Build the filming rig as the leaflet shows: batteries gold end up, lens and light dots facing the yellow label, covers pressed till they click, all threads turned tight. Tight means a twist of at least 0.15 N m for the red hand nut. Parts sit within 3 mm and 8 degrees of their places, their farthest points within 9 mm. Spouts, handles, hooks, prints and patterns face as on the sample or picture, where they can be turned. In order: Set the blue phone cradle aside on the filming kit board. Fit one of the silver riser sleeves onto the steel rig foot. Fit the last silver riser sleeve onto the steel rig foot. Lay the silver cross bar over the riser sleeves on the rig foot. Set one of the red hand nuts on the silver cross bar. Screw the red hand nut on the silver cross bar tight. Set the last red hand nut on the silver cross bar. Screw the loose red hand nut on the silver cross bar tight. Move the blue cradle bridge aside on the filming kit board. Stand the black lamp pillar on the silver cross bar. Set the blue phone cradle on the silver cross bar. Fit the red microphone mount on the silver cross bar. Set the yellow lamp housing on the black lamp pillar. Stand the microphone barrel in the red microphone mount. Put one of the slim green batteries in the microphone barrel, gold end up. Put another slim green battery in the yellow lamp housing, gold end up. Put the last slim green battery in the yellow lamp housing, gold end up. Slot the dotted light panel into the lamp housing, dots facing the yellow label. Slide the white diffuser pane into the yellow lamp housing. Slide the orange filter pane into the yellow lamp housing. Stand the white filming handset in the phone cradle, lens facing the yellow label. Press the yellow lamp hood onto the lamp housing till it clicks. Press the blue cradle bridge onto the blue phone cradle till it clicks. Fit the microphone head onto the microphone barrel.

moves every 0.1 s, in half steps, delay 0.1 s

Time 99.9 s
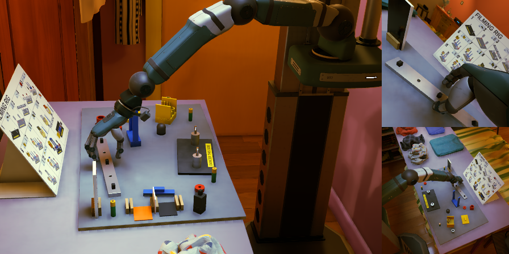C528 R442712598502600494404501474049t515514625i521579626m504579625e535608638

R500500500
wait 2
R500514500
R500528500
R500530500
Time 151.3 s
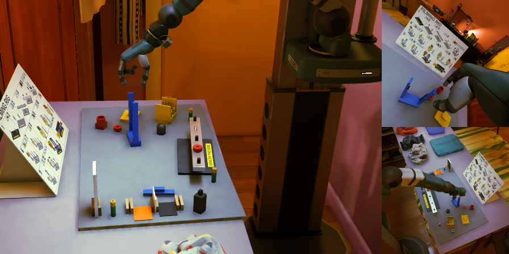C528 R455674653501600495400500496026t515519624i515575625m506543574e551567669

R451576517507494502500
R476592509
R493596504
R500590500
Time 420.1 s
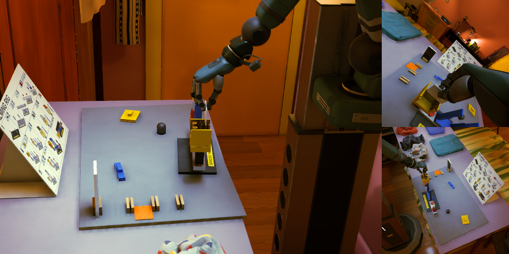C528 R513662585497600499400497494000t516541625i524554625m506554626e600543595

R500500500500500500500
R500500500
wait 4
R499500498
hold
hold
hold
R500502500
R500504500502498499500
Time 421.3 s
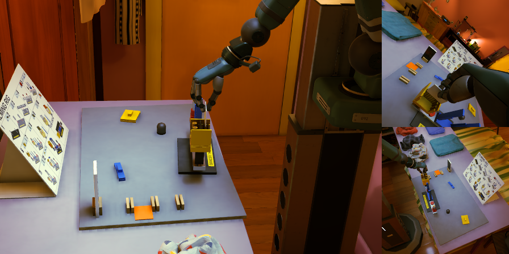C528 R512662585497600499400497494000t516541625i524554625m506554626e599543595

R500506500
R500506500502498499500
R500506500502498499500
R500508500
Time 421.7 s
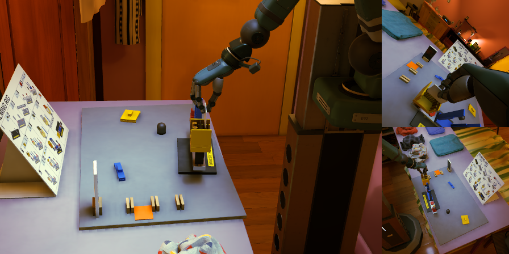C528 R512663585497600500400497493000t516541625i524554625m506554626e598543595

R500510500
R500512500
R500510500
R500510500
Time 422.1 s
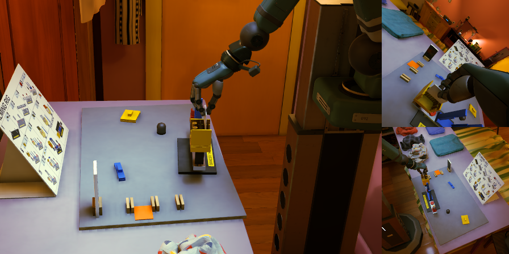C528 R512666585498600500400498492000t516541625i524554625m506554626e596544595

R500510500
R500510500
R500510500
R500510500
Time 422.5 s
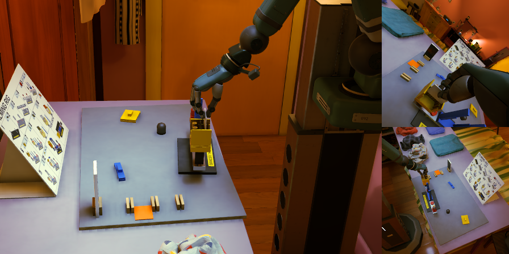C528 R512668585498600500400498492000t516541625i524554625m506554626e594545595

R500510500
R500510500
R500510500
R500510500
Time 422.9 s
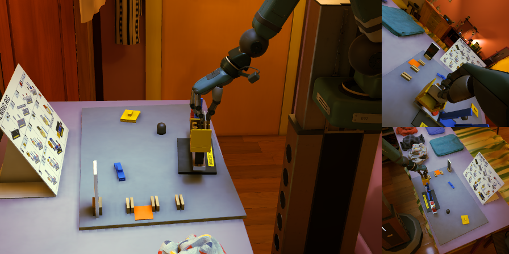C528 R512670585498600500400498492000t516541625i524554625m506554626e592545595

R500510500
R500510500
R500508500
hold
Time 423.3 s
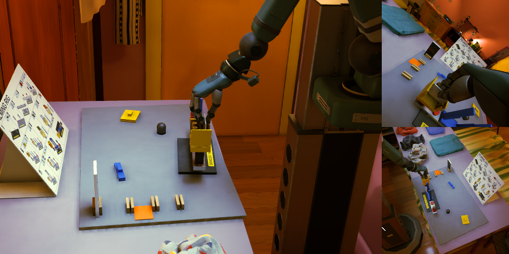C528 R512672585498600500400498492000t516541625i524554625m506554626e590546595

hold
R500500500
hold
Rt500506498i499497499m500497499
Rt499500500i500499500m500499500
Rt500498500i500502500m500502500
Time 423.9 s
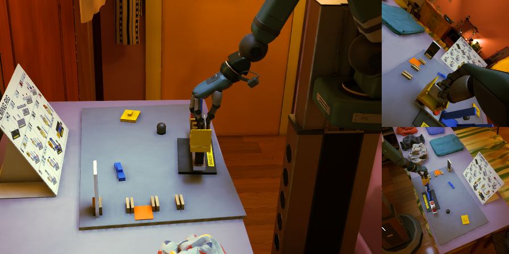C528 R512673585498600500400498492000t515541625i524554625m506554626e589546595

Rt500496500i500504500m500504500
Rt500493499i500508499m500508499
Ri500506500m500506500
Rt500496500i500503500m500503500
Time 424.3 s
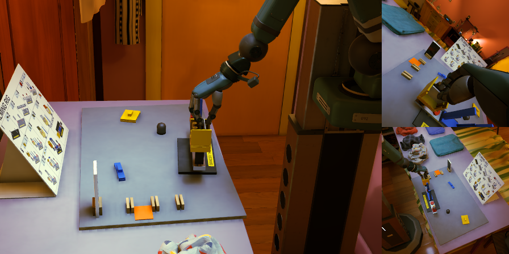C528 R512673585498600500400498492006t515537625i523558625m506558626e589546595

hold
R500498500i500499500
hold
R500492500
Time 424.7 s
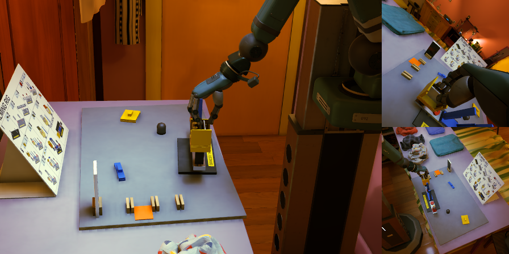C528 R512673585498600500400498492014t515533625i524561625m506561626e589546595

R500482500
R500476508500502500500
R500474523500506500500
R499480538500510500500
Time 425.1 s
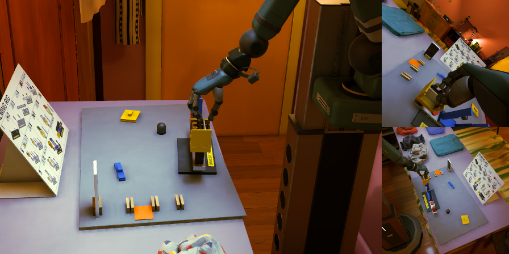C528 R512669586497600500400498493013t515533625i524561625m506561626e592545595

R498490549500512500500
R498498549500512500500
R498500542500510500500
R499500532500508500500
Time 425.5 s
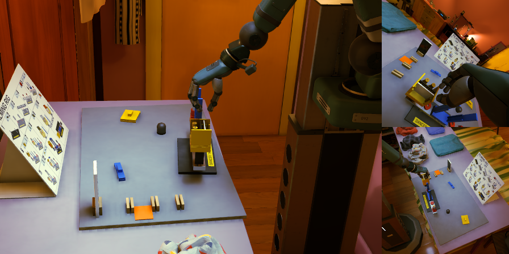C528 R512667595497600500400497501013t515533625i524561625m506561626e595544597

hold
hold
hold
hold
Rt500496501i500507502m500497497
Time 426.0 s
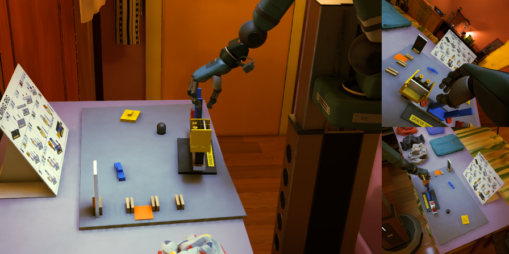C528 R512667599497600501400497505013t515533625i524561625m506561626e595544598

Rt499482502i498521503m499486485
Rt500467501i496534501m499481466
Rt500462498i496536497m499486457
Rt501470496i495525495m501496465
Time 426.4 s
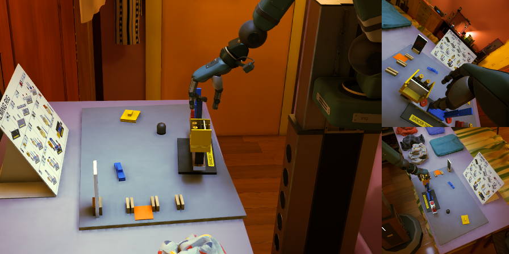C528 R512667599498600501400497505040t515511627i521587628m505544601e595544598

Ri495513496
hold
Rm500501498
hold
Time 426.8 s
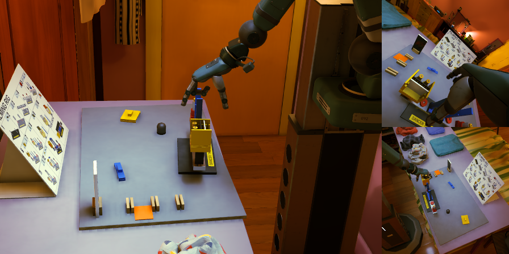C528 R512667599497600501400497504071t515488623i516606623m506543575e595544598

B505500500
B516500500
B530500500
B543500500
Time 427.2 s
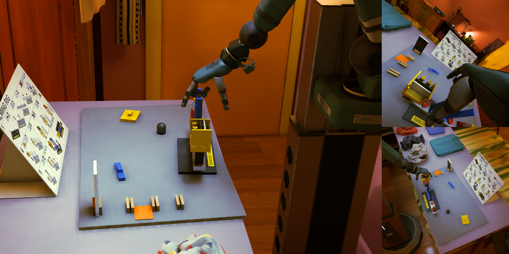C528 R512667595498600500400498505072t515487623i516606623m506544574e595544595

B553500500
B559500500
B562500499
B560500499
